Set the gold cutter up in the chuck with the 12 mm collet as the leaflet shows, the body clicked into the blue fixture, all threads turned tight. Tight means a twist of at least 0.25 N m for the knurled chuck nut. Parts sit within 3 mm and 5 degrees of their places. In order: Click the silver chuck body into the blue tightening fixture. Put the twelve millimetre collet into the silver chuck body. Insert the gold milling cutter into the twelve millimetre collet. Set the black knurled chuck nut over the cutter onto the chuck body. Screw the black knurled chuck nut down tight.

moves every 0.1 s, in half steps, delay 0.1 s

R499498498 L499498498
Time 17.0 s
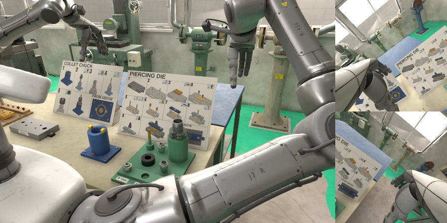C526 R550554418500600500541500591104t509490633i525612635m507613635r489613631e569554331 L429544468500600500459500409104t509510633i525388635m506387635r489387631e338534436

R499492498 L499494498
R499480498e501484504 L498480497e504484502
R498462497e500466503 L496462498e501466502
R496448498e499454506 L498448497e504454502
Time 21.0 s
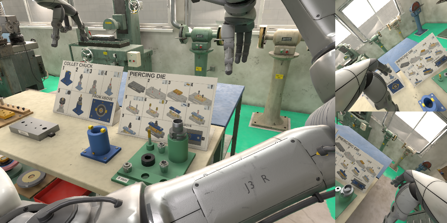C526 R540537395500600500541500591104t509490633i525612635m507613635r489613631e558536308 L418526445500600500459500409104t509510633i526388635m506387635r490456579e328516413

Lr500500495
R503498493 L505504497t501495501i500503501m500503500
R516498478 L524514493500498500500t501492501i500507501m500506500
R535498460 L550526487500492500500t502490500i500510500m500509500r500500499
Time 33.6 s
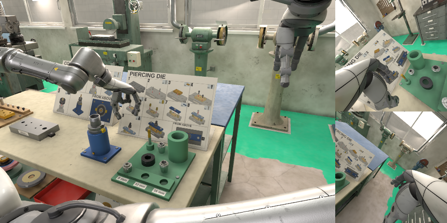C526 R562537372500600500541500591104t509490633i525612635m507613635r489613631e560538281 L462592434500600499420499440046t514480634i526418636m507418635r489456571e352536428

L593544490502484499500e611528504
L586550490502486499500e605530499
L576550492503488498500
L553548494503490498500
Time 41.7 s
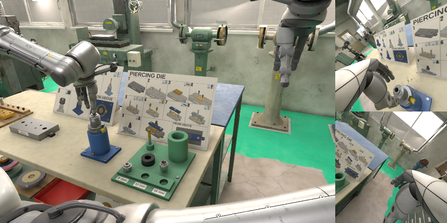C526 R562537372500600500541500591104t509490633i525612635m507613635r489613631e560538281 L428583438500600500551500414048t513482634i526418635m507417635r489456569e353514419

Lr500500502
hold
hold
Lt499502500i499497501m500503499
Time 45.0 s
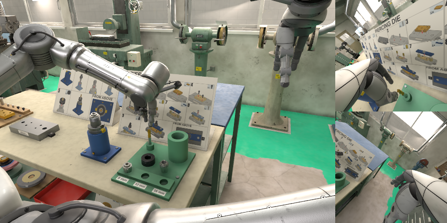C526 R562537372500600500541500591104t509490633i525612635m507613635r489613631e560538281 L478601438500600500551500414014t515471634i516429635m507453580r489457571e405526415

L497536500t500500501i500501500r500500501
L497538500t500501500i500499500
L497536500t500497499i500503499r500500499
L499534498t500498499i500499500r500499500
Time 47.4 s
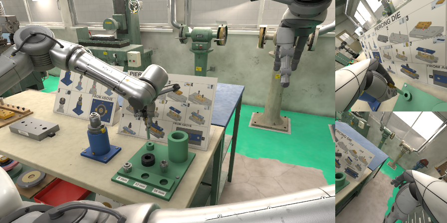C526 R562537372500600500541500591104t509490633i525612635m507613635r489613631e560538281 L475600438500600501551500414000t517461634i518439635m507452571r489456563e399523416

L417420498e422448501
L412424497t501489497m500499498r500499499e417452501
L412428497e414458497
L410430498e413462496
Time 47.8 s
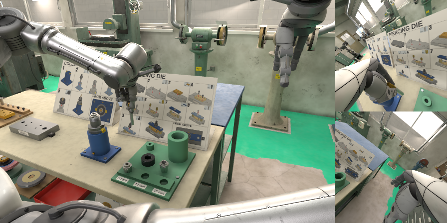C526 R562537372500600500541500591104t509490633i525612635m507613635r489613631e560538281 L458584438501600501551500414000t517462634i518439635m507452568r489455561e381512416

L406436499r500499499e411466492
L403442498
L402448497
L414468497
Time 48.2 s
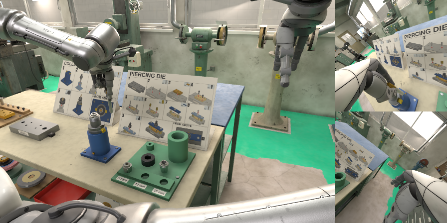C526 R562537372500600500541500591104t509490633i525612635m507613635r489613631e560538281 L442572438501600501551500414000t517461634i518439635m507451568r489454560e366506414

L434490498
L463512500
L484526499
L494524499
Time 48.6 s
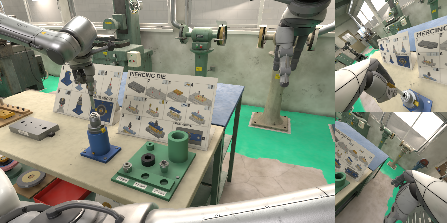C526 R562537372500600500541500591104t509490633i525612635m507613635r489613631e560538281 L428570437501600501551500414000t517461634i518439635m507451568r489454560e353506413

hold
hold
hold
hold
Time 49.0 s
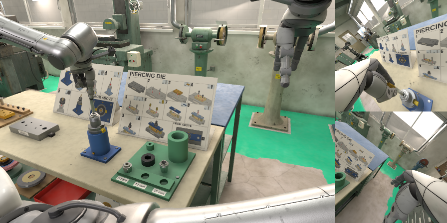C526 R562537372500600500541500591104t509490633i525612635m507613635r489613631e560538281 L428573437500600500551500414000t517461634i518439635m507451568r489454560e353507414

L497506500
L498516501
L497520500
L497518500
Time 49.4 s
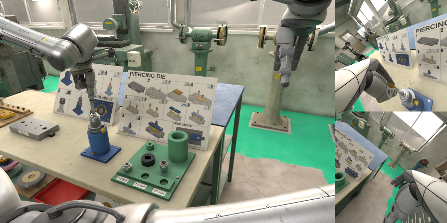C526 R562537372500600500541500591104t509490633i525612635m507613635r489613631e560538281 L428574438500600500551500414000t517461634i518439635m507451568r489454560e353508414

L496510498
hold
L496498498499500498500
hold
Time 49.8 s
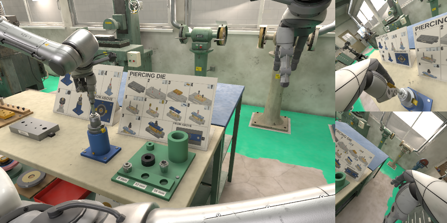C526 R562537372500600500541500591104t509490633i525612635m507613635r489613631e560538281 L428577438500600500551500414000t517462634i518439635m507451568r489454560e353509415

L497500500
L497508500
L496516501
L496522501
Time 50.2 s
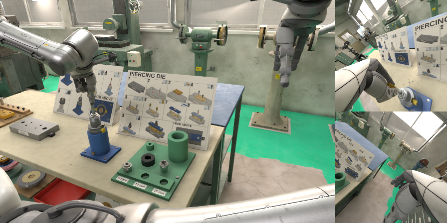C526 R562537372500600500541500591104t509490633i525612635m507613635r489613631e560538281 L428578438500600500551500414000t517462634i518439635m507451568r489454560e353510416

L497524500t502491498i500508498
L496524498t501497499i500503499e509508506
L496522498t500501500i501500500e508506504
L496512498i501500500
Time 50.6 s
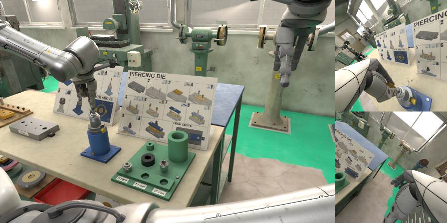C526 R562537372500600500541500591104t509490633i525612635m507613635r489613631e560538281 L428583438500600500551500414002t516462634i517438636m507451568r489454560e354511417

L497504500t500501500i500499500
Li500499500
L497496500t500503500i500497500
L497476500t499507500i499492500m500501503r500501503
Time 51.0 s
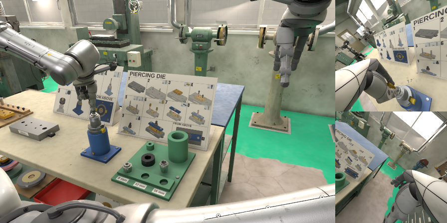C526 R562537372500600500541500591104t509490633i525612635m507613635r489613631e560538281 L428584438500600500551499414004t516464634i518437636m507451568r489454560e354511417

L496452498t499509500i499490500m500500505r500501506
L496442498t499506500i498492500m500501508r500501506
L496448498m500500505r500501506
L499468498m500499504r500501505
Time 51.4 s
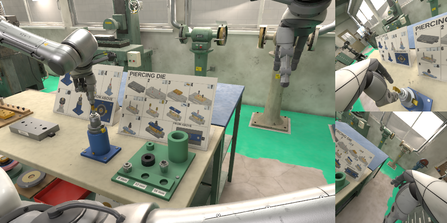C526 R562537372500600500541500591104t509490633i525612635m507613635r489613631e560538281 L427576438501600500551499414017t515472634i517427636m507452574r489455566e352508415

Lm500500502r500502504
L497498500m500500502
Lm500500502
Lm500500502r500500501
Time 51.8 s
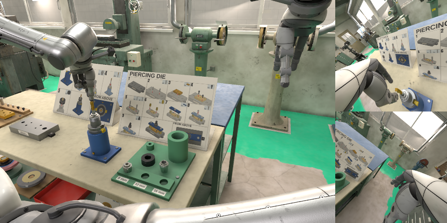C526 R562537372500600500541500591104t509490633i525612635m507613635r489613631e560538281 L428573438501600500551499414017t515473634i516426636m507452578r489457571e352507414

hold
Lt500501500i500498500m500500502
Lt498509502i500489502m499501512
Lt496522502i503477502m498487537
Lt495529500i506469500m498461551
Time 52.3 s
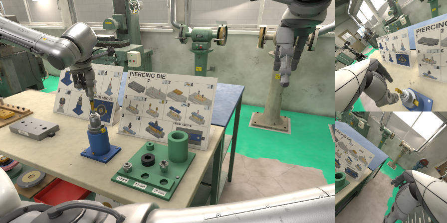C526 R562537372500600500541500591104t509490633i525612635m507613635r489613631e560538281 L428573438501600500551499414032t513482636i517414638m506453594r489457572e352507414

Lt496528497i506476498m498440542
Li507485497m502450520
Lm502471503
Lm502489499
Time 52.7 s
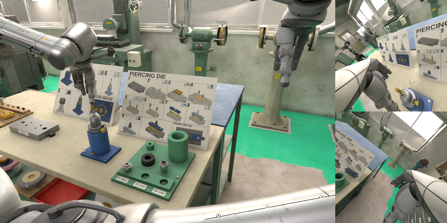C526 R562537372500600500541500591104t509490633i525612635m507613635r489613631e560538281 L428573438501600500551499414101t509509633i525391636m506392636r489457572e352507414

Li501497499
L503494498t501496500i500500499m500505500
L514484492t501492500i500504499m500509500
L534488483t502490500i500507499m500512500
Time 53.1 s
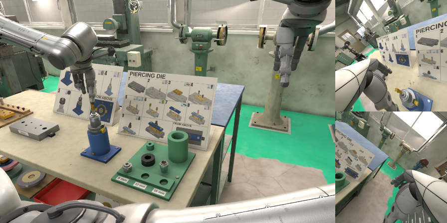C526 R562537372500600500541500591104t509490633i525612635m507613635r489613631e560538281 L428572438501600500551499414099t509507634i525392636m507391635r489457572e352507414

L561504471t502490500i500507499m500511500
L582524463t502490500i500507499m500511500
L590540460t501494500i500509500m500505500e605508499
L586550463t501494500i500506500m500505500
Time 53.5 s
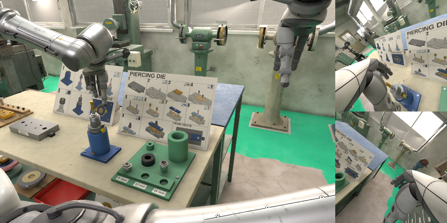C526 R562537372500600500541500591104t509490633i525612635m507613635r489613631e560538281 L445576431500600500551500414073t511493634i525403635m507406635r489457572e371506414

L582556463502500499500t501496500i500506500
L579562463t500496500i500502500r500500499
L578568464t500492500i500505500m500504500r500500497
L573574468t500499500i500501500m500501500r500499500
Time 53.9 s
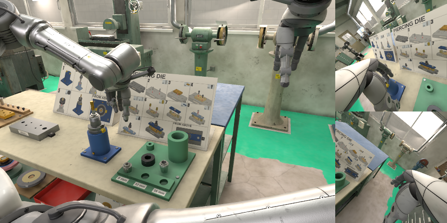C526 R562537372500600500541500591104t509490633i525612635m507613635r489613631e560538281 L462589424500600500551500414063t512488634i525408635m507409635r489457570e391513413

L567580469i500501500r500500501
L559584473
L547588476m500499500e571556493
L531580485
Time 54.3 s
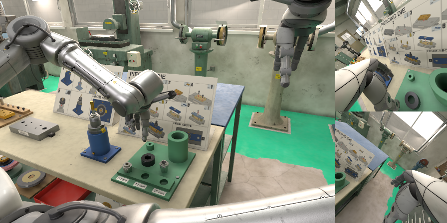C526 R562537372500600500541500591104t509490633i525612635m507613635r489613631e560538281 L476607418500600500551500414063t512488634i525409635m507410635r489457571e408524412

L514562492
L503540498
hold
L497502500
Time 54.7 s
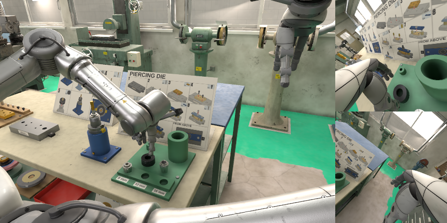C526 R562537372500600500541500591104t509490633i525612635m507613635r489613631e560538281 L478616417500600500551500414063t512489634i525409635m507409635r489457571e412529412

hold
hold
L498516497t500497500i500504500m500503500
L498534497t500494500i500503500m500502500
L498544497t500498500i500501500m500501500
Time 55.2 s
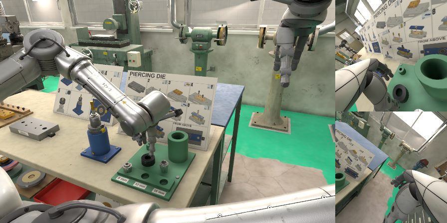C526 R562537372500600500541500591104t509490633i525612635m507613635r489613631e560538281 L478617417500600500551500414062t512488634i525410635m507410635r489457571e412530412

L499542498500500500500t500498500i500503500m500503500
L496538498t501496500i500505500m500505500
L496532498
L497518500i500505500m500505500
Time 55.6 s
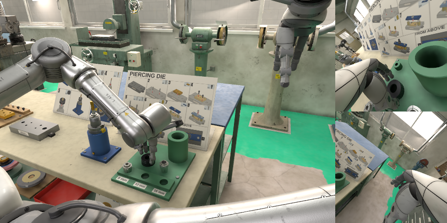C526 R562537372500600500541500591104t509490633i525612635m507613635r489613631e560538281 L478627417500600500551500414052t513483634i525415635m507415635r489457571e414537413

Lt500501500i500504500m500505500
L497498500i500504500m500505500
Li500501500m500501500
Lt501489499i500504500m500504499r500500499
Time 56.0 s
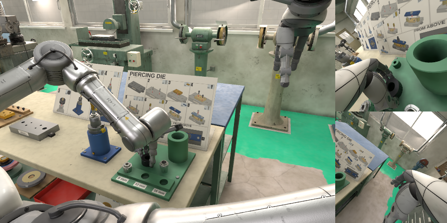C526 R562537372500600500541500591104t509490633i525612635m507613635r489613631e560538281 L478629417500600500551500414048t513484634i525420635m506420635r489457571e415538413

Lt502478496i499509498m500508497r500500497
Lt502470494i499513497m500513496
Lt502473494i499513497r500500497
Lt502472494i499515497m500515496r500500497
Lt502472493i498515497r500500497
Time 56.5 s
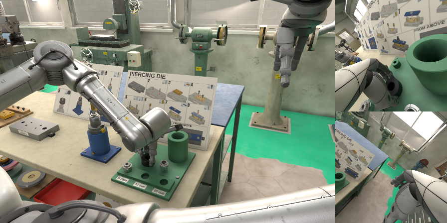C526 R562537372500600500541500591104t509490633i525612635m507613635r489613631e560538281 L478629417500600500551500414043t514480634i526421635m507420635r489457568e415538413

L497494500t502472493r500500497
L497476500t502472493r500499497
L494452499500498500500t502472493m499514496r500499497e494470492
L483422504500492500500t502471493r500499497e481450491
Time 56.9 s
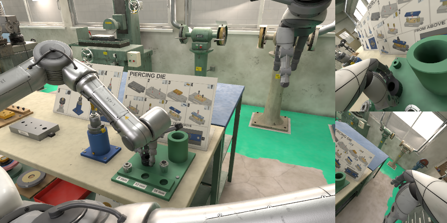C526 R562537372500600500541500591104t509490633i525612635m507613635r489613631e560538281 L478626417500600500551500414043t514480634i526421635m507421635r489456564e414535413

L467404509500486500500t502471493
L453396517500484500500t502471493r500499498
L442400522501482502500t502471493e447436498
L435404527500480503500t502471493r500498499e448422483
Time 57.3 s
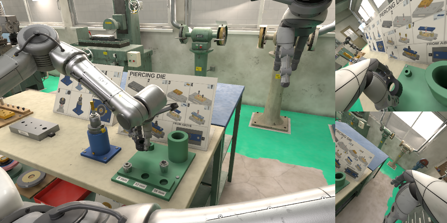C526 R562537372500600500541500591104t509490633i525612635m507613635r489613631e560538281 L473610419501600500558500418043t514480634i526421635m506421635r489455561e407525413

L429408528498480501500t502471493e443424482
L425412529500480500500t502471493e439426477
L419416531501480502500t502471493e437430474
L417420532500480503500t502471493e437440477
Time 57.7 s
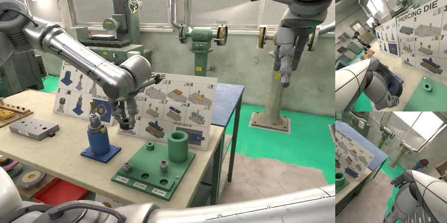C526 R562537372500600500541500591104t509490633i525612635m507613635r489613631e560538281 L457589425501600500570500428043t514480634i526421635m506421635r489453560e390505408

L414424534500480503500t502471493e436442472
L410430535501480502500t502471493e433452474
L410438535501482502500t502471493e436458472
L417458532498486501500t501471493e448468476
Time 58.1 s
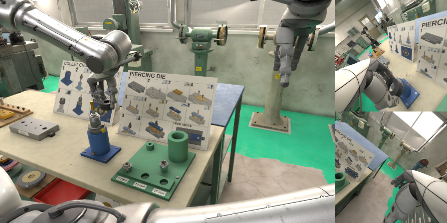C526 R562537372500600500541500591104t509490633i525612635m507613635r489613631e560538281 L440575432501600501579500439043t514480634i526421635m506421635r489453560e375494402

L433480526498490501500t501471493e461482486
L457510516501494502500t501471493
L480536507t501471493
L492554503t501471493
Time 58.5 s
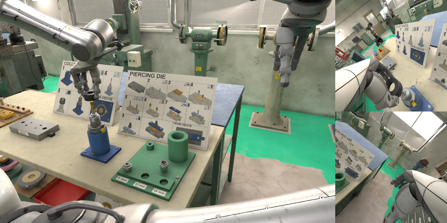C526 R562537372500600500541500591104t509490633i525612635m507613635r489613631e560538281 L429572437501600500583499444043t514480634i526421635m506421635r489453560e369492401

L497560500t501471493
L496556498t501471493
L496544498t501471493
L494524499t501471493
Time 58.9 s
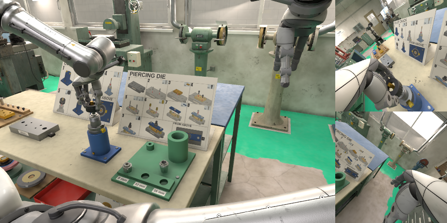C526 R562537372500600500541500591104t509490633i525612635m507613635r489613631e560538281 L428585437500600500583500444043t514480634i526421635m506421635r489453560e371497405

L496508498t501471493
Lt501471493
Lt501471493
L497498500t501471493
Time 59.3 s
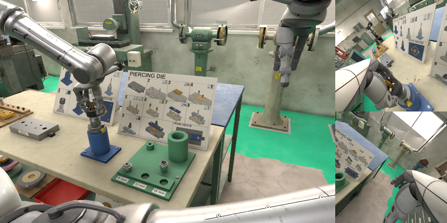C526 R562537372500600500541500591104t509490633i525612635m507613635r489613631e560538281 L428588437500600500583500444043t514480634i526421635m506421635r489453560e372497406

L497506500t501471493
L497514500t501471493
L497518500t501471493
L497514500t500471493m501513496
L497506500t500471493
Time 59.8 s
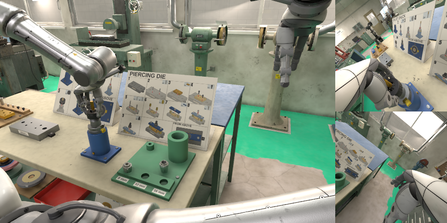C526 R562537372500600500541500591104t509490633i525612635m507613635r489613631e560538281 L428591437500600500583500444043t514480634i526421635m506421635r489453560e373499407

Lt500472493
Lt500472493
Lt500471493
L499500498500502500500t500471493
L499500498500518500500t500471493
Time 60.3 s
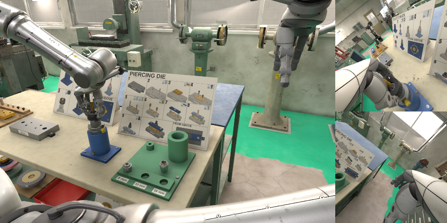C526 R562537372500600500541500591104t509490633i525612635m507613635r489613631e560538281 L428591437500600500583500444043t514480634i526421635m507421635r489453560e373499407

L497500500500540500500t500472493
L497500500500572500500t500472493e446502507
L497500500502596499500t500472493
L497500500500610497500t500472493e394520514
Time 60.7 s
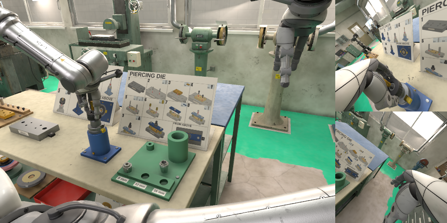C526 R562537372500600500541500591104t509490633i525612635m507613635r489613631e560538281 L428591437499600500557500418043t514480634i526421635m507421635r489453560e366499408

L497500500499614498500t500472493
L499500498499614498500t500471493
L499500498500614497500t500471493e379552506
L499500498500614497500t500471493
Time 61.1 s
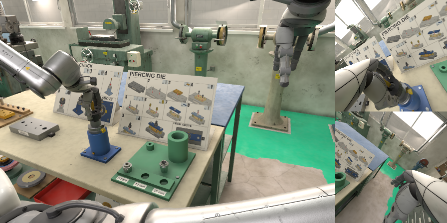C526 R562537372500600500541500591104t509490633i525612635m507613635r489613631e560538281 L428591438499600500470500405043t514480634i526421635m507421635r489453560e337507410

L498500497500612497500t500471492i498514497e410540491
L498500497500600497500t500471493
L496500498498586497500t500472493
L497500500499578498500t500472493
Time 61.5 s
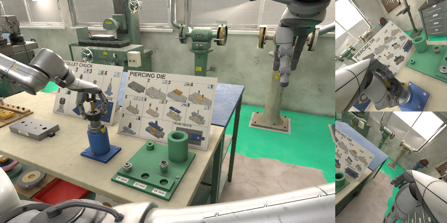C526 R562537372500600500541500591104t509490633i525612635m507613635r489613631e560538281 L428591437499600501418500442043t514480634i526421635m507420635r489453560e325512409

L497500500499576498500t500472493m499514496e497522512
L497500500499576498500t500472493
L497500500499578498500t500472493
L497500500500588500500t500472493
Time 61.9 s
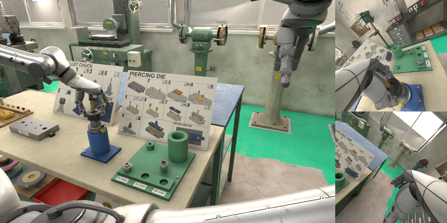C526 R562537372500600500541500591104t509490633i525612635m507613635r489613631e560538281 L428591438500600500400500493043t514480634i526421635m506421635r489453560e322516410

L499500498500598500500t500472493
L499500498498608501500t500472493
L499500498498612501500t500472493e586554554
L499500498498614501500t500472493
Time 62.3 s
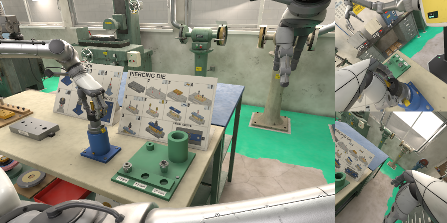C526 R562537372500600500541500591104t509490633i525612635m507613635r489613631e560538281 L428591437501600500426500568043t514480634i526421635m506421635r489453560e333531422

L499500498498614501500t500472493e608534541
L499500498500614503500t500472493
L499500498500614503500t500472493e610522522
L499500498502614503500t500472493
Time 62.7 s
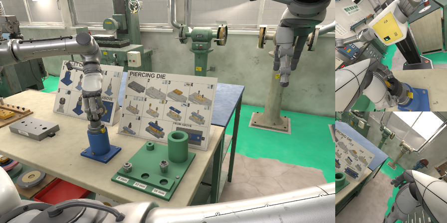C526 R562537372500600500541500591104t509490633i525612635m507613635r489613631e560538281 L428592437502600499499501600043t514480634i526421635m506421635r489453560e352537429

L499498498502614503500t500472493e594504504
L499498498502614503500t500472493e585466488
L499498498502612503500t500472493e576436475
L499498498502590503500t500472493e556434472
